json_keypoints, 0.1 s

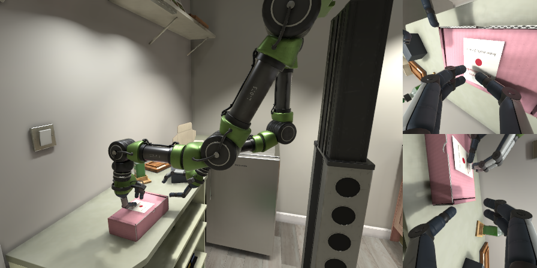R 505 24 101, 88 27 -40, 42 -3 91, 50, tips 0 -34 145, 12 33 146, -12 33 147. L 593 139 90, 2 -57 -82, 12 82 -56, 16, tips 0 18 146, 12 -15 146, -12 -15 147. Base. Camera 107 833 540, 29 -93 -23, -95 -30 0
{"right": {"points": [400.2, -8.5, 148.5, 490.5, 25.5, 69.1, 520.0, 23.1, 132.3], "thumb": [0.0, -33.9, 145.5], "index": [11.5, 33.0, 146.4], "middle": [-11.5, 33.0, 146.6]}, "left": {"points": [590.8, 207.4, 188.9, 595.4, 154.1, 80.0, 591.1, 124.5, 100.3], "thumb": [0.0, 18.3, 145.6], "index": [11.5, -15.1, 146.4], "middle": [-11.5, -14.9, 146.8]}, "base": [0.0, 0.0, 0.000]}

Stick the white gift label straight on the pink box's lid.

{"right": {"points": [400.4, -8.6, 148.3, 490.8, 25.3, 68.9, 520.3, 22.9, 132.1], "thumb": [0.0, -34.1, 145.5], "index": [11.5, 33.2, 146.4], "middle": [-11.5, 33.2, 146.6]}, "left": {"points": [575.0, 205.9, 191.4, 578.2, 156.6, 79.4, 572.9, 117.0, 107.3], "thumb": [0.0, 30.5, 149.7], "index": [11.5, -14.8, 147.2], "middle": [-11.5, -15.2, 146.9]}, "base": [0.2, -0.1, 0.000]}
